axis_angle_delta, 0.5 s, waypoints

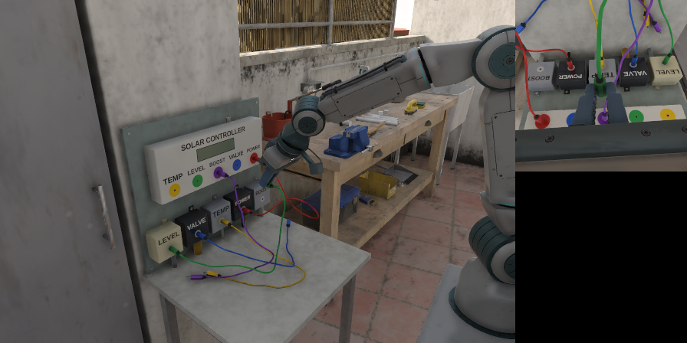R 583 110 268, 56 -4 -83, 5 100 -1, 12. Base. Camera 97 787 637, 56 -74 -38, -80 -59 -3

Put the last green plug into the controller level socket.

position: 2.7 4.1 2.7; rotation: 0.00 0.02 -1.00 1.5; gripper: 0.0
base: 0.0 0.0 0.0
